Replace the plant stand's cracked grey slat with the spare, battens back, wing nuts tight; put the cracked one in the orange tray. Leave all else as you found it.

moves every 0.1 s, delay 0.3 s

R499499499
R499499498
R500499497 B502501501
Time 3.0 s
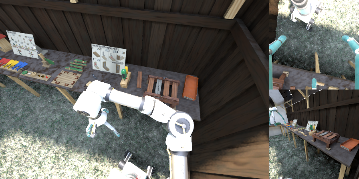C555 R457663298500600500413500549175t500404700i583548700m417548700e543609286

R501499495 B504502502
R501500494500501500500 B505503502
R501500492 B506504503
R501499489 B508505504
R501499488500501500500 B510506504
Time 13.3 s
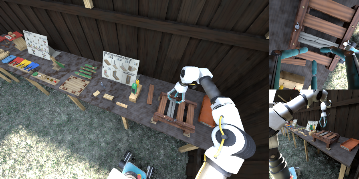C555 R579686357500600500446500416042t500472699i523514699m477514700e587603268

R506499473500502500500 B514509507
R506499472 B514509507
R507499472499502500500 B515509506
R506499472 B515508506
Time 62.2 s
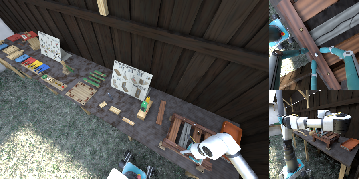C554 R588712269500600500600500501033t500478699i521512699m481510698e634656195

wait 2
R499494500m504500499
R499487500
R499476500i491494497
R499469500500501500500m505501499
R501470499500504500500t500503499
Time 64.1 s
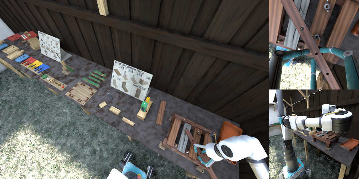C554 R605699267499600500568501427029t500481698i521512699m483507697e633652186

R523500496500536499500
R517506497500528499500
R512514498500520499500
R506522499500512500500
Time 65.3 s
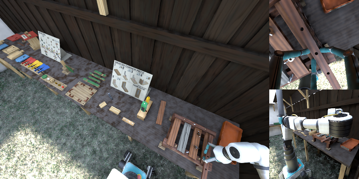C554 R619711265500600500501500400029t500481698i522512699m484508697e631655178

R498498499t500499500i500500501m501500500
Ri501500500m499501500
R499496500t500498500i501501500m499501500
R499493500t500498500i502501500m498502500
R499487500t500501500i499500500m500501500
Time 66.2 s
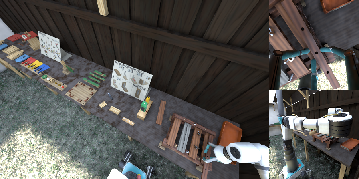C554 R619709265500600501501501400033t500479698i524513700m482509698e631655179

R497492537500530500500
R496496547500538500500
R496498555500545500500t500499500
R495499560500550499500
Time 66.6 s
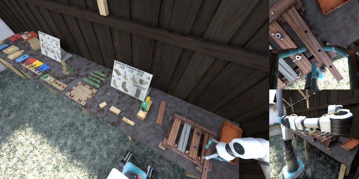C554 R619702271500600501484500401056t500466699i531517700m470517699e633653188

R495499563500553499500e499496560
R495499563500553499500e496495558
R496498559500550499500e493495554
R496498553501545499500e491495549
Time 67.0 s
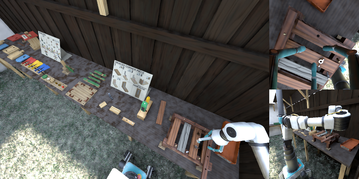C554 R618702290500600500435500424058t500465699i531517700m470517699e634652209

R496498544501538499500
R497498536501530499500
R498499525501522500500
R498499516501514500500
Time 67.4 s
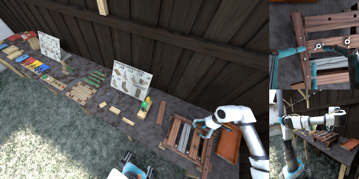C554 R617702310500600499404500472058t500465699i531517700m470517699e631650226

R498499508501508500500
hold
hold
hold
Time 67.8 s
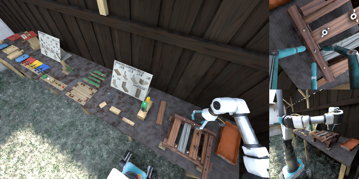C554 R617702318500600500400500497058t500465699i531517700m470517699e630649233

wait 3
R498498499
hold
hold
R499498499
hold
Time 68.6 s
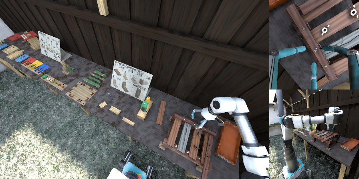C554 R616702319500600500400500499058t500465699i531517700m470517699e630649233

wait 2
R498503500
R498508500
R499517500
R499523500
R499523499
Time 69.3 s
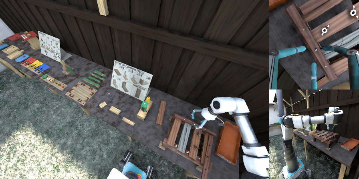C554 R617702319500600500400500499058t500465699i531517700m470517699e630650233

R499517499
R499509499
hold
hold
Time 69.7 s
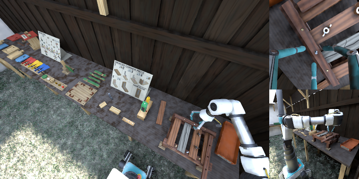C554 R617710319500600500400500499058t500465699i531517700m470517699e630653232

Rt500502500i497499500m502499500
Rt500508500i492496500m507497500
Rt500511500i489494500m510495500
Rt500511500i489494500m510495500
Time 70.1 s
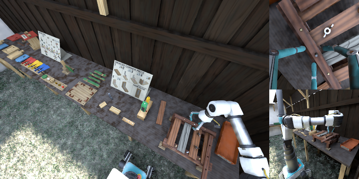C554 R617712319500600500400500499057t500465699i530517700m470517699e630654232

Rt500502500i497498499m502499500
Rt500504498i493496497m506497498
Rt500506498i490494496m509495497
hold
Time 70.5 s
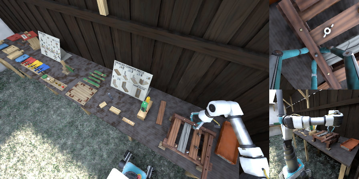C554 R617712319500600500400500499036t500476699i521512700m479512699e630654232

Rt500506499i489493497
Ri488493497m505501499
Ri489493497
hold
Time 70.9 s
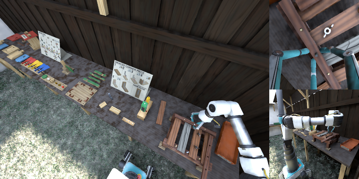C554 R617712319500600500400500499030t500479698i521512699m483507698e630654231

hold
R498493500
R498487500i490492497m505502500
R498475500
R498468499500499499500
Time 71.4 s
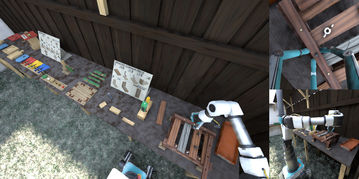C554 R617711319500600500400500499030t500479698i521512699m483508698e630654232

R495470499500496499500i489493497m505498498
R490477497500491500500
R483487496499484500500
R477493494499476500500m505501499
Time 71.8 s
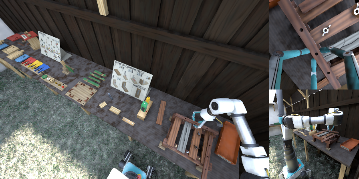C554 R616703319500600501400500497030t500479698i521512699m483508698e630650233

R469497493500468500500m505502499
R464498492500462500500
R461499490500459500500
R460499490500458500500m506502499
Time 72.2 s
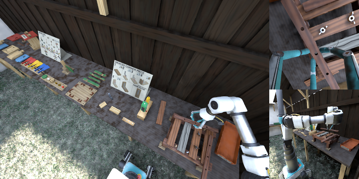C554 R610700317500600500404500472029t500480698i521512699m483506697e629649233

R459499490500457501500
R459498490500457501500e499498503
R460498490500457500500e498489503
R460498490500458500500e498487503
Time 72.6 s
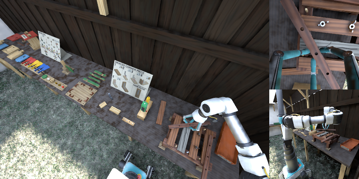C554 R596700314500600501429501429029t500480698i521512700m484507698e629650234

R463498490500461500500e497493506
R466500491499465500500
R474506494499472500500
R481514495500480501500
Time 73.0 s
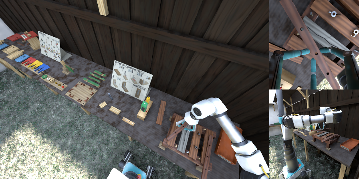C554 R583699310500600501472501404029t500480698i521512700m484507698e628646236

R488522497500488501500
R494527498
R497525499
R498518499m506503499
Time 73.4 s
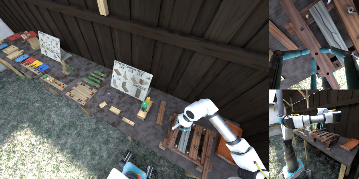C554 R576704309500600500500500400029t500480698i521512700m484507698e628649238

R499510499
hold
R499500500
hold
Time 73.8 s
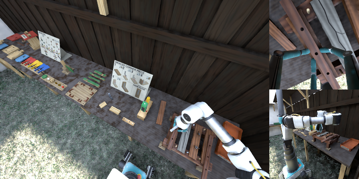C554 R576711308499600500501500400029t500480698i521512700m484508698e628652238

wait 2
Rt500502499i491494497m504501499
R498498500t500501500i497498499m501500500
Rt500499500i501500500m499500500
R499496499t500498500i501501500m499501500
R499492499t500498500i501501500m498502500
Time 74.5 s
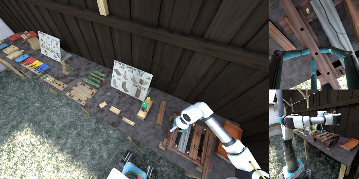C554 R576711308499600500501500400029t500481698i521513700m484508698e628652238

R499487499t500499500i499500500m500501500
R502479499t500497500i502501500m498502500
R508473499t500490501i507504500m491506501
R521474498t500484501i512506499m485510501
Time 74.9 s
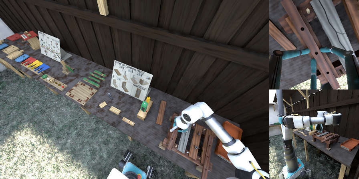C554 R576710308499600500501500400033t500478698i523514700m482509698e628652238

R533479496t500481501i514508499m482511501
R541486495t500482501i514508500m483510501
R541490495i509505500
R532493496
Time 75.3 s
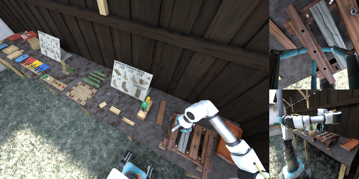C554 R581702308499600500501500400057t500465699i532518699m471516699e629649235

R521495497500500499500
R510497498m499501500
hold
hold
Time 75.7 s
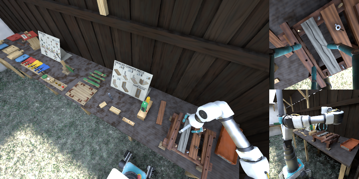C554 R593699307499600500501500400086t500451700i543525699m458524700e631648229

hold
hold
R497502498
R496507495e502502493
R493517490e504506487
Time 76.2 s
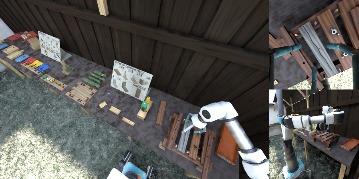C554 R595699306500600500501500400086t500451700i543525699m457524700e631648228

R491525485
R489531484
R490532485
R493527490
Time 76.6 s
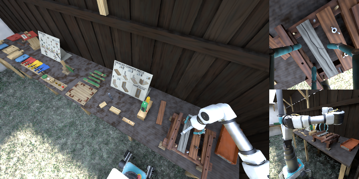C554 R594704304500600500501500400086t500451700i543525699m457524700e632650226

R496519495
R498510498
hold
hold
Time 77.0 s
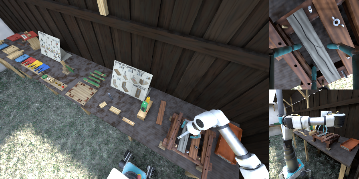C554 R592714300500600500501500400086t500451700i543525699m457525700e633654222

Rt500503500i497499500m503499500
Rt500508500i493496500m507496500
Rt500512500i490494500m510494500
Rt500501500i498499500m502499500
Rt500506499i492496499m508496499
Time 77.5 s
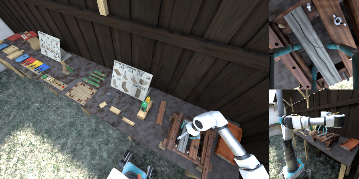C554 R592715300500600500501500400083t500452700i542524699m458524700e633655222

Rt500509498i488493498m511494498
Rt500512498i486492498m513492498
Rt500510499i485491498m512494498
Ri484490497m509498499
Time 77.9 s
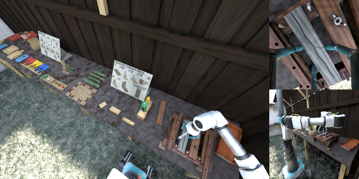C554 R592715300500600500501500400067t500461699i535520699m466519699e633655222

Ri485490497m507501499
Rt500505499i488491498m504504500
Rt500503499i490493498m502506500
Rt500501500i492493499m500507501
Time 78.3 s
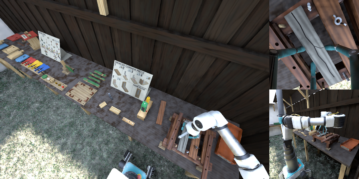C554 R592715300500600500502500400058t500466699i535521700m472514699e633654222

R499497499t500499500i494494499m499506500
R499492499t500502500i492492499m503504500
R499482500t500506499i486490497m509500498
R499471500t500508498i485492497m510495498
R501464500i484492497m510495498
R505463499t500507499
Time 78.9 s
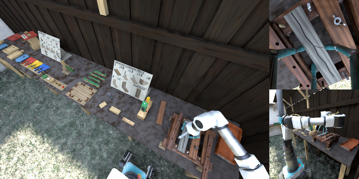C554 R592713300500600500501500400061t500465699i536520700m470517699e633654222

R515470499500501500500t500504500i486491498m507501499
R528481498t500502500i489492498m504504499
R542490498500502500500t500500501i492493498m502506500
R553496497500502499500t500499501i493494499m501506501e504499476
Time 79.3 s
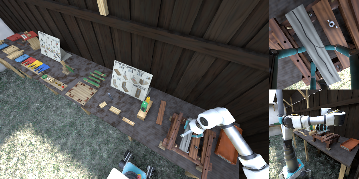C554 R594702300500600500501500400057t500468698i535521700m472512698e633650222

R560498496500503499500t500498500i494494499m500506501
R563498496500503499500i494496499m499504500
R564499496500503499500t500499500i494497499
R564499496500503499500t500503500i490496499m505499499
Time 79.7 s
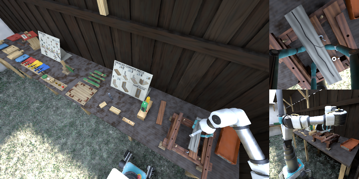C554 R611699299499600500499500400061t500465699i537519700m470516699e634649216

R563499496t500508499i485493498m512495498
R563498497500502499500t500508498i484492497
R563498497500503499500t500508498i483490497m512496498
R564498497t500504499i487491497m506502499
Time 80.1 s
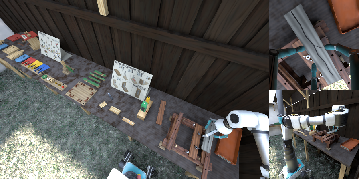C554 R634700298499600500495500400060t500466699i536520700m470516699e634649212

R563498496500503499500t500501500i489492498m503505500
R563498496501503499500t500500501i491493498m501506500
R563499496t500499501i492494499m500505501
R562502496501503498500t500499500i492495499m499504500
